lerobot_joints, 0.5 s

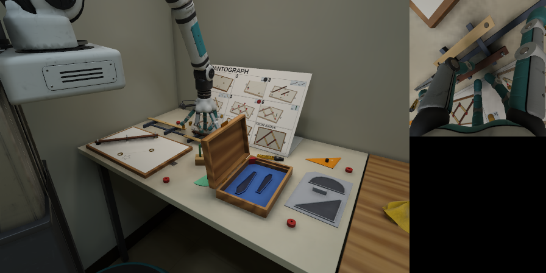R joints -24 68 86 1 27 4, 570 227 832, -1 0 -100, 94 34 -1, 30, tips 0 -23 147, 109 -35 133, 13 18 147, -13 19 146, -113 -37 129. Torso joints 863. Base. Camera 35 -615 1266, 48 76 -43, 84 -54 -2
{"j1.pos": -23.7, "j2.pos": 67.5, "j3.pos": 85.8, "j4.pos": 0.6, "j5.pos": 27.0, "j6.pos": 3.5, "grip.pos": 19, "thumb_x.pos": 0.0, "thumb_y.pos": -23.0, "thumb_z.pos": 146.7, "index_x.pos": 108.9, "index_y.pos": -35.5, "index_z.pos": 132.7, "middle_x.pos": 13.4, "middle_y.pos": 18.3, "middle_z.pos": 146.8, "ring_x.pos": -13.1, "ring_y.pos": 18.5, "ring_z.pos": 146.1, "little_x.pos": -112.6, "little_y.pos": -36.7, "little_z.pos": 129.4, "t1.pos": 863.0, "forward.pos": 0.0, "left.pos": 0.0, "turn_left.pos": 0.0}

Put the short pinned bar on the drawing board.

{"j1.pos": -23.8, "j2.pos": 69.0, "j3.pos": 84.8, "j4.pos": 0.3, "j5.pos": 26.1, "j6.pos": 3.6, "grip.pos": 19, "thumb_x.pos": 0.0, "thumb_y.pos": -22.3, "thumb_z.pos": 146.2, "index_x.pos": 112.5, "index_y.pos": -36.4, "index_z.pos": 129.1, "middle_x.pos": 13.4, "middle_y.pos": 18.2, "middle_z.pos": 146.9, "ring_x.pos": -12.8, "ring_y.pos": 18.1, "ring_z.pos": 145.3, "little_x.pos": -112.5, "little_y.pos": -36.8, "little_z.pos": 129.5, "t1.pos": 862.9, "forward.pos": 0.0, "left.pos": 0.1, "turn_left.pos": 0.0}
